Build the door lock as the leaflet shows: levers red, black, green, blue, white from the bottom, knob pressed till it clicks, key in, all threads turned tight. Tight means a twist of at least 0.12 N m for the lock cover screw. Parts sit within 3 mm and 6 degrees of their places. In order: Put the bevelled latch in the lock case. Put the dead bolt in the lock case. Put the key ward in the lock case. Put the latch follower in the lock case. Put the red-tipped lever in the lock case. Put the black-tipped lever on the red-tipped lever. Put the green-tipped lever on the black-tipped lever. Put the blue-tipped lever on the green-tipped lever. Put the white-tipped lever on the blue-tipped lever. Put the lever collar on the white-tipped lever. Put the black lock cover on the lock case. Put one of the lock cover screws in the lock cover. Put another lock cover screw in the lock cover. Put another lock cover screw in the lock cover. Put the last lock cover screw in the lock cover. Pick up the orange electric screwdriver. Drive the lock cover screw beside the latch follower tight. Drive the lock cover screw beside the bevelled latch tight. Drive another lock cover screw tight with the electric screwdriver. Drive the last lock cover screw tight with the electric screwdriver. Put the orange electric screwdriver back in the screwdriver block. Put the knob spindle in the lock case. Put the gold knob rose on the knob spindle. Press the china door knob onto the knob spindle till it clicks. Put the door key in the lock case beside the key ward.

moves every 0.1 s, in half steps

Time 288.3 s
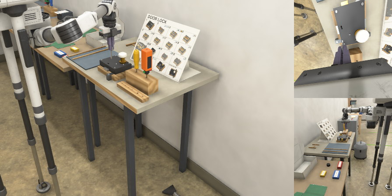C531 R452660653500600500578500563004e423605568

R467552550
R485548523
R494532508
R499516502500500500500
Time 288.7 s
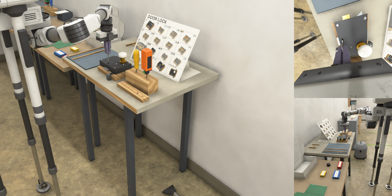C531 R448669660500600500578500563004e428608572

hold
hold
R501500498
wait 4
R503502500
